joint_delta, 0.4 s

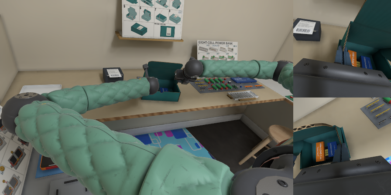R joints 77 56 -86 125 -145 96 -81, 745 -287 137, 62 -35 -70, -51 -86 -2, 2. L joints 78 28 -96 106 6 -52 84, 856 -113 118, 83 -44 -35, -46 -89 1, 2. Torso joints 608. Base. Camera 122 426 600, 66 -51 -56, -54 -83 13

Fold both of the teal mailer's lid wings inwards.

R482494467518390515533498 L436508526500345510556498 B500500500
